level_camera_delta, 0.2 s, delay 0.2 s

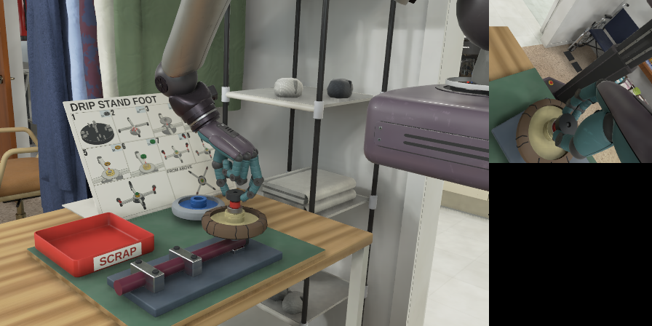R -7 302 893, 0 100 -1, 95 0 -31, 26, tips 22 25 124, 23 66 126, 5 66 125, -10 40 60, -21 39 55. Camera 447, 1 26 96, 100 -3 0

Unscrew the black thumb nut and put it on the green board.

R500500501500473500485t490523493i499487495m500490496r500500497l500501498
